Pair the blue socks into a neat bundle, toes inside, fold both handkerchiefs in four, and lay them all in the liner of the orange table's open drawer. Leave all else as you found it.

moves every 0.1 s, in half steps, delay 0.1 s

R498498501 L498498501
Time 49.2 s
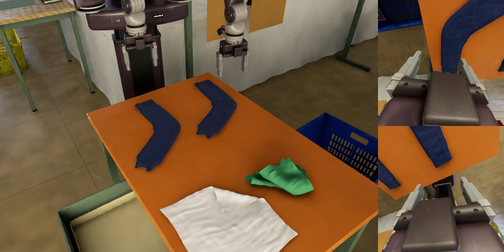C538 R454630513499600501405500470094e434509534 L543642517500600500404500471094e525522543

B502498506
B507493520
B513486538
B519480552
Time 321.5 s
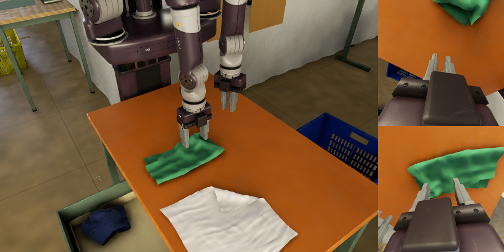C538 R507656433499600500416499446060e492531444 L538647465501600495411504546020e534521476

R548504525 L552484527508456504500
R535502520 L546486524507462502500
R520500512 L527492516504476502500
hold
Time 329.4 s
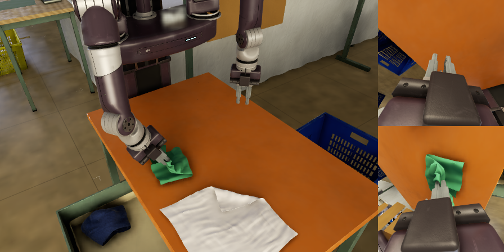C538 R480660412544583534431556454003e447550416 L547645470500600500402500522020e541519480

R482536489516500479500
R490522495510502487500
hold
hold
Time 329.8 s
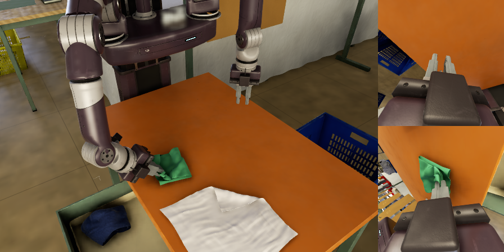C538 R477666410554573542439568460003e442560413 L547645469500600500402500522020e541519480

hold
hold
hold
R500498503500500500527
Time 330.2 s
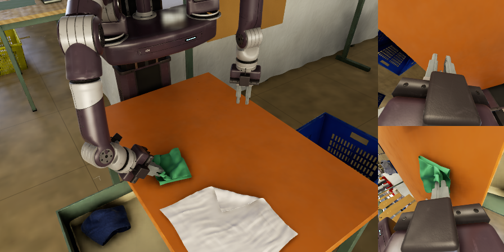C538 R477666410554573541439568460003e442560413 L547645470500600500402500522020e541519480

R500498503
hold
hold
R500504503494500508500 L504498483500504500500
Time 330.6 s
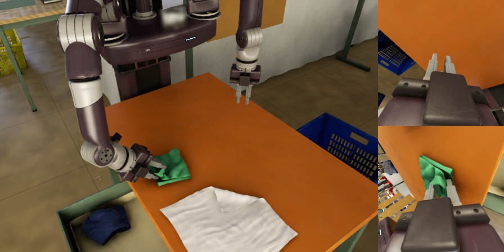C538 R477665410555573541439568460029e442560413 L547645470500600500402500522020e541519480

R500500503486500520500 L512496456500510500500
R501500502478500529500 L521492432500516500500
R501500502475500532500 L526492423500520500500
R498500501475500532500 L525492418500520500500
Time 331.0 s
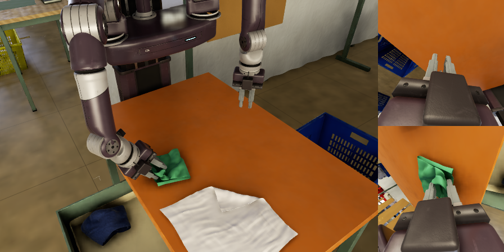C538 R477666410543584532430554453030e448551417 L550644459500600500405500530020e541521477

R498500501477500532500 L524492417500520500500
R498502501477500532500 L523492422497518500500
R497504503476500533500 L521494432497516500500
R494504500476500531500 L515494453497512500500
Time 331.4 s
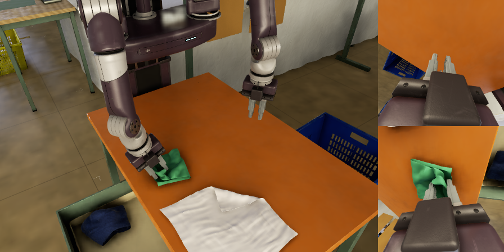C538 R476667410521596517420527446030e458544421 L555643442500600501410500543020e541525473

R490504498476500531500 L507496481
R479500494481500527500
R460488484487500516500 L500500503500500500500
R455472483495502507500
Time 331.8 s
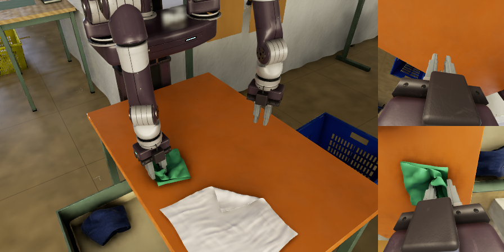C538 R474667408503600503418504443030e465541420 L557642438500600500411500546020e541526472

R477450498497504503500e490452498 Le500502500
R514442517498508501500
R551456535501516502500
R573474546501520502500
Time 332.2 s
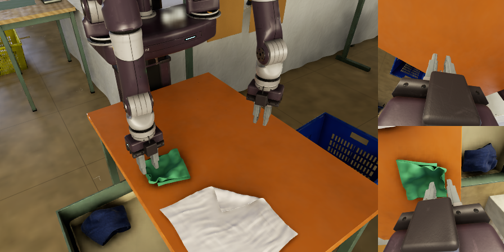C538 R472657408500600499415500447030e467530422 L557642437500600500411500546020e542527472

R578486549500520500500
R574494547502518499500
R565506539
R550512528
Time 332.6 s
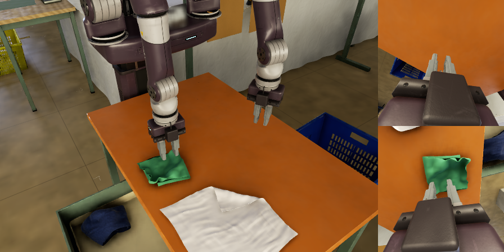C538 R488655418500600500409500459030e479530430 L557642437500600500411500546020e542527472

R526508515
L498498501
R498498501
hold
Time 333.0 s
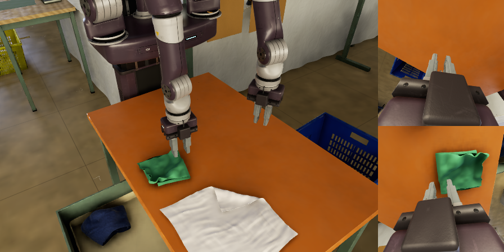C538 R492657420500600500409500459030e482531432 L557642437500600500411500546020e542527472

hold
R494520500500502500516
R490542498
R490548498500502500500
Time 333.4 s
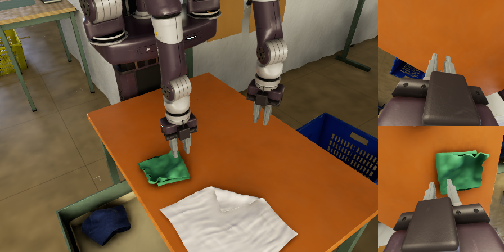C538 R492658420500600500409500459031e482532431 L557642438500600500411500546020e541527472

R492542499 L498498501
R494536500
R498530501
R498522501
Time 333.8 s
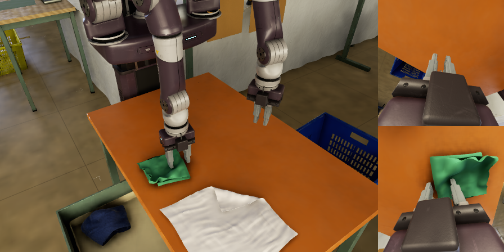C538 R491668419500600501408500460046e483541428 L557642437500600500411500546020e541526472

R500516500
hold
hold
hold
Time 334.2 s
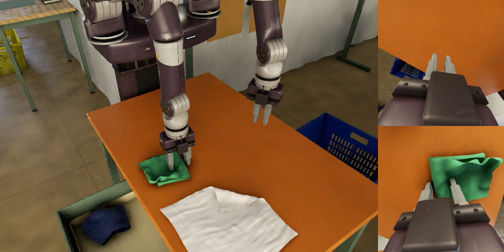C538 R490669419499600500408500460046e483543427 L557642438500600500411500546020e542527472

hold
R500516503502500499495
hold
hold
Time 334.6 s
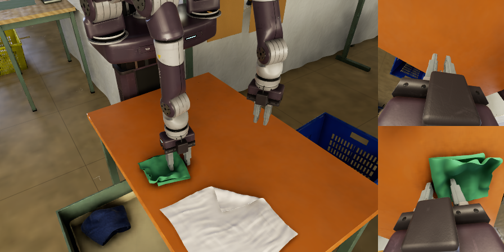C538 R490669419499600500408499460041e483543427 L557642438500600500411500546020e542527472

R501516502502500499495
hold
R501516502500500500495
hold
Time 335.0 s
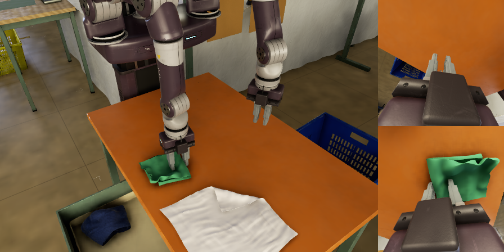C538 R490669419499600500408499460036e483543427 L557642438500600500411500546020e542527472

R503516503502500499495
hold
R501516504500500497495
hold
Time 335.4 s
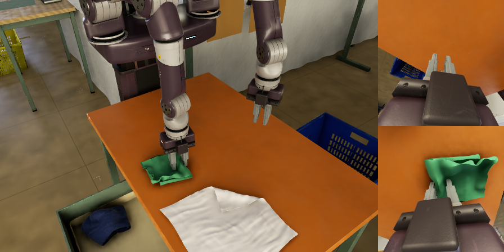C538 R490669419498600501408499461028e483543427 L557642438500600500411500546020e542527472

R501516504502500499495
hold
R501516504502500499495
hold
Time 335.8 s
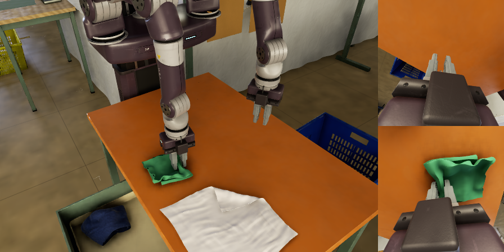C538 R490669419499600500408499461020e483543427 L557642438500600500411500546020e542527472

R500516506502498499495
hold
R500516506500500500496
hold
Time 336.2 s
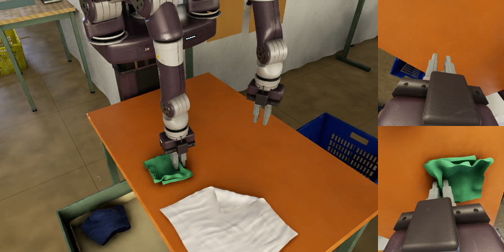C538 R490669419499600500408499460013e483543427 L557642438500600500411500546020e542527472

R500516506502500499497
hold
R497516505500500500497
hold
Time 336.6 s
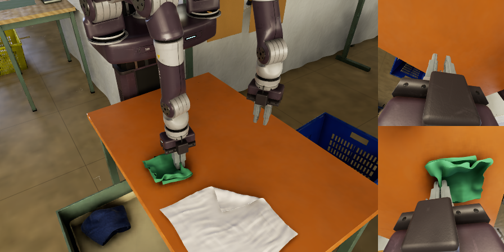C538 R491669419500600500408500460003e483543427 L557642438500600500411500546020e542527472

hold
hold
hold
R497494505
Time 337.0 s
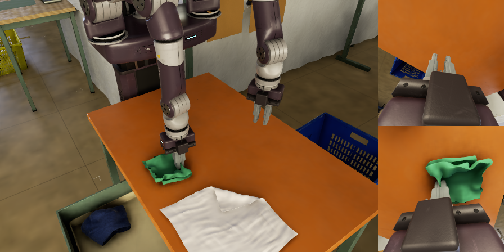C538 R491669419500600500408500460003e483543427 L557642438500600500411500546020e542527472

R497470505
R498446501
R498440504
R498460504
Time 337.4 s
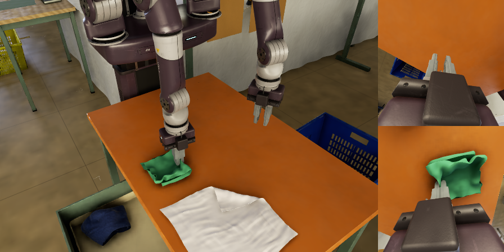C538 R491664419500600500408500461003e482538429 L557642437500600500411500546020e541526472

hold
hold
hold
hold
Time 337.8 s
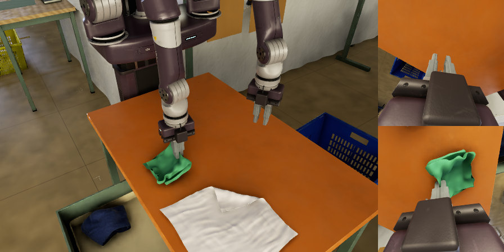C538 R490659419499600500408499461003e481533430 L557642438500600500411500546020e541526472

hold
R495468491499496498500
R493438477499492498500
R493428464497480497500
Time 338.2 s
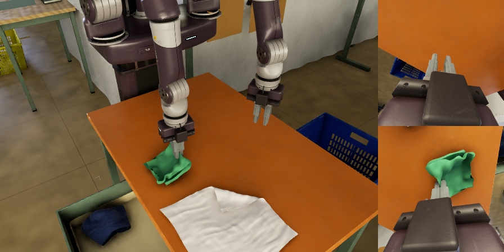C538 R490657418500600500409500459003e480531430 L557642437500600500411500546020e541526472

R489432457495470497500
R490444454492464496500
R491456458490462498500
R491460458490462498500
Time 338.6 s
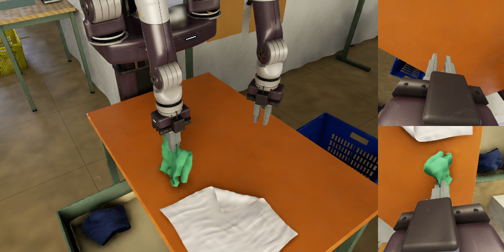C538 R489643410503600497418500443003e473520431 L557642438500600500411500546020e541526472

R490464461492466499500
R495476475494478500500
hold
R498498501
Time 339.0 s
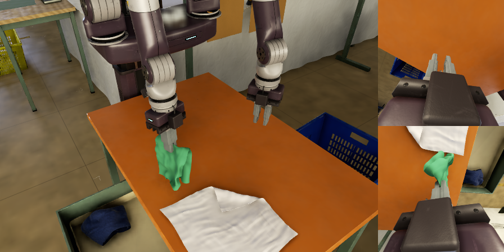C538 R487636402505600492433498425003e468516432 L557642437500600500411500546020e541526472

hold
hold
hold
hold
